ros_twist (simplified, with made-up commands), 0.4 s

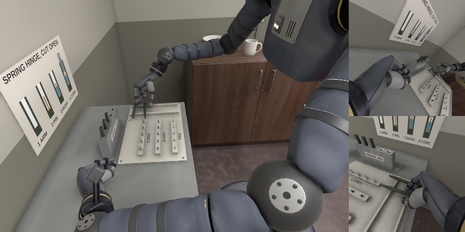R 520 -222 21, -2 50 -86, 100 4 0, 8, tips 15 30 124, 16 63 125, 7 44 74, -10 40 66, -21 39 60. L 592 139 67, -37 -86 -34, -92 40 0, 0, tips 14 -41 124, 21 -51 125, 4 -49 125, -12 -51 122, -28 -53 110. Base. Camera 436 547 499, -4 -81 -58, -100 7 -3

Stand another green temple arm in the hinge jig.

right_twist: {linear: {x: 0.000, y: 0.000, z: 0.000}, angular: {x: 0.00, y: 0.00, z: 0.00}}
right_gripper: {position: 0.000}
right_thumb: {thumb_x: 0.000, thumb_y: 0.018, thumb_z: 0.000}
right_index: {index_x: 0.000, index_y: -0.015, index_z: 0.000}
right_middle: {middle_x: 0.000, middle_y: 0.000, middle_z: 0.000}
right_ring: {ring_x: 0.000, ring_y: 0.000, ring_z: 0.000}
right_little: {little_x: 0.000, little_y: 0.000, little_z: 0.000}
left_twist: {linear: {x: 0.000, y: 0.000, z: 0.000}, angular: {x: 0.00, y: 0.00, z: 0.00}}
left_gripper: {position: 0.000}
left_thumb: {thumb_x: 0.000, thumb_y: 0.000, thumb_z: 0.000}
left_index: {index_x: 0.000, index_y: 0.000, index_z: 0.000}
left_middle: {middle_x: 0.000, middle_y: 0.000, middle_z: 0.000}
left_ring: {ring_x: 0.000, ring_y: 0.000, ring_z: 0.000}
left_little: {little_x: 0.000, little_y: 0.000, little_z: 0.000}
cmd_vel: {linear: {x: 0.000, y: 0.000}, angular: {z: 0.000}}
